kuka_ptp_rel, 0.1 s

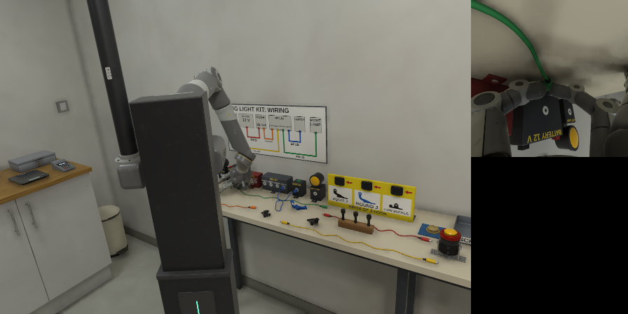R joints 3 77 -17 98 -35 -51 -39, 666 -85 11, 56 24 -79, -23 96 12, 5, tips 0 -17 158, 30 115 165, 0 11 159, -30 110 168. Torso joints 983. Base. Camera -985 -242 733, 95 9 -31, 6 -99 -10

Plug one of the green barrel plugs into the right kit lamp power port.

GRIP(0.0)
SET_thumb({thumb_x 0.0, thumb_y 0.0, thumb_z -1.0})
SET_middle({middle_x 0.0, middle_y -1.0, middle_z -1.0})
SET_ring({ring_x 0.0, ring_y -1.4, ring_z 1.2})
